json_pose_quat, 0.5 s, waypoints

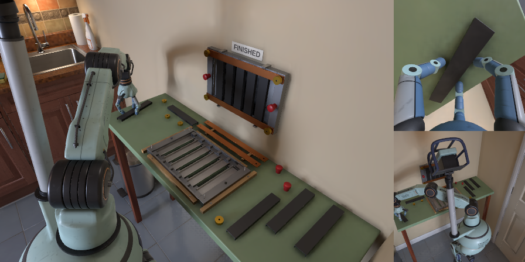R 348 558 16, 0 0 -100, -26 97 0, 62, tips 0 -39 147, 34 20 147, -34 19 147. Base. Camera -67 -503 677, 50 63 -59, 78 -63 -2
{"arm": {"position": [0.348, 0.558, 0.016], "rotation": [0.001, -0.131, 0.991, 0.002], "gripper": 0.062, "thumb": [0.000, -0.039, 0.147], "index": [0.034, 0.020, 0.147], "middle": [-0.034, 0.019, 0.147]}, "base": [0.000, 0.000, 0.000]}

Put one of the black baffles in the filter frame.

{"arm": {"position": [0.348, 0.558, 0.015], "gripper": 0.051, "thumb": [0.000, -0.032, 0.147], "index": [0.029, 0.016, 0.147], "middle": [-0.030, 0.017, 0.147]}}
